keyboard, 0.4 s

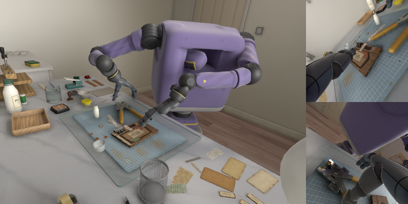R -116 347 847, 0 100 1, 89 -1 46, 83, tips 17 -11 104, 26 92 107, 7 92 107. L 60 381 674, 0 100 0, 87 0 50, 26, tips 51 -88 63, 26 -130 85, 7 -130 85. Camera 433, 3 39 92, 100 -7 0

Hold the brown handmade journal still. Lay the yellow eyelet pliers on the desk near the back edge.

R> d7 f30 w8 q4 L> a9 f24 w4
